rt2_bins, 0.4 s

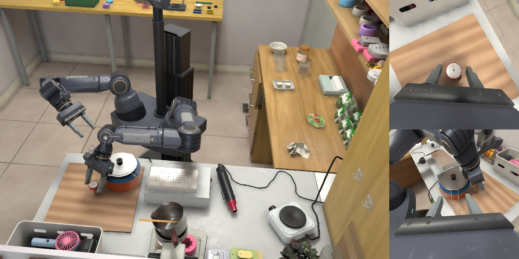R 461 -19 204, 1 83 -56, 100 -2 0, 55. L 596 127 80, 50 -2 -87, -5 -100 0, 58. Base. Camera 1174 931 1165, -66 -39 -65, -54 84 3

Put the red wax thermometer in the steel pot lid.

0 128 128 128 128 128 128 128 128 128 128 128 128 128 180 128 128 128
